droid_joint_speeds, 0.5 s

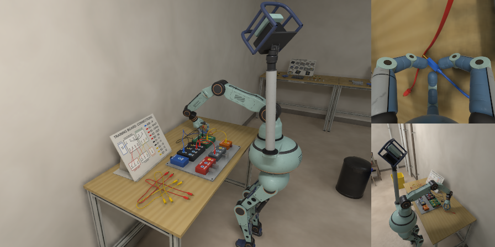R joints 0 59 70 -24 73 -29, 496 -104 827, -43 -39 -81, 60 55 -58, 21, tips 0 -19 133, 17 8 132, -16 8 132. Torso joints 290. Base. Camera -302 1486 1661, 49 -78 -39, -85 -53 0

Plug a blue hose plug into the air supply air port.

[0.00, -0.01, 0.01, 0.00, 0.00, 0.00, 0.92, 0.000, 0.012, 0.000, -0.011, -0.004, 0.001, 0.009, -0.004, 0.002, 0.000, 0.000, 0.000, 0.000]
